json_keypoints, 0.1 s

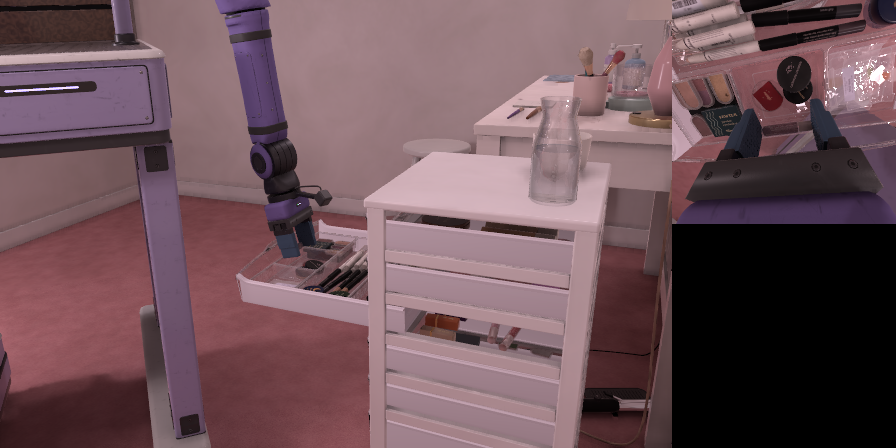R 235 519 58, 18 18 -97, 71 -71 0, 60. Camera 1372 211 504, -89 31 -32, 33 94 -3
{"arm": {"points": [213.4, 497.9, 174.1, 206.6, 547.9, 58.0, 263.3, 491.0, 58.0]}}

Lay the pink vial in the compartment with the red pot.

{"arm": {"points": [211.7, 496.3, 158.1, 206.1, 545.0, 42.1, 260.2, 490.8, 41.9]}}
